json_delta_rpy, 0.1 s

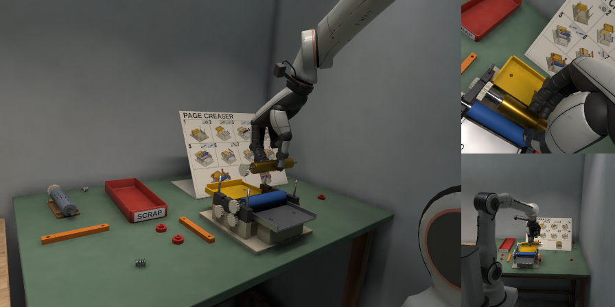R 555 -73 169, -21 -5 -98, 95 21 -21, 22, tips 22 44 176, 33 88 177, 9 88 178, -14 61 79, -31 60 72. Base. Camera -39 358 335, 87 -45 -20, -44 -89 8

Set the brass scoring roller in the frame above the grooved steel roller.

{"arm": {"position": {"x": 9.7, "y": 12.5, "z": -15.4}, "rotation": {"roll": -0.3, "pitch": 1.3, "yaw": 0.0}, "grip": 0.06}}
